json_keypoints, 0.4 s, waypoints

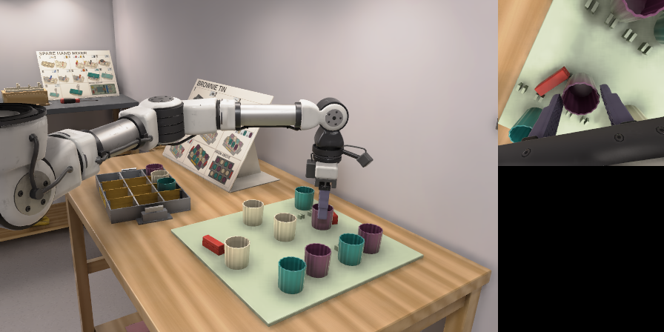R 874 17 55, 0 0 -100, -68 -73 -1, 55. Base. Camera 218 -647 467, 53 79 -32, 84 -55 3
{"arm": {"points": [873.2, 16.8, 175.2, 899.6, 44.7, 55.4, 848.0, -10.5, 55.0]}, "base": [0.0, 0.0, 0.000]}

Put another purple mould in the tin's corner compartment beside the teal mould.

{"arm": {"points": [873.1, 16.9, 179.1, 895.1, 40.0, 59.3, 852.5, -5.6, 59.0]}}
